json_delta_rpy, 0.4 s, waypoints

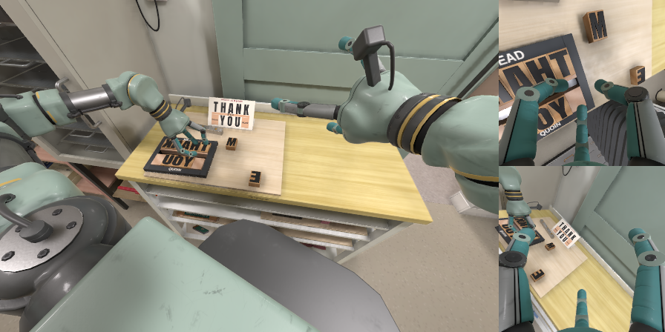R 413 81 379, 60 74 -29, 78 -63 0, 142, tips 0 -82 147, 71 41 147, -71 41 147. L 406 434 94, 26 -37 -89, 52 -73 45, 46, tips 0 30 147, 27 -16 146, -28 -16 147. Base. Camera 91 40 546, 55 32 -77, 50 -87 0

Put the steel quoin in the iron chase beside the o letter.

{"right": {"position": {"x": 0.0, "y": 0.1, "z": 0.0}}, "left": {"position": {"x": 42.0, "y": 34.3, "z": -1.2}, "rotation": {"roll": 4.5, "pitch": 3.3, "yaw": 18.6}, "grip": 0.30, "thumb": {"thumb_x": 0.0, "thumb_y": -1.0, "thumb_z": 0.0}, "index": {"index_x": -2.0, "index_y": 1.0, "index_z": 0.0}, "middle": {"middle_x": 2.0, "middle_y": 1.0, "middle_z": 0.0}}}
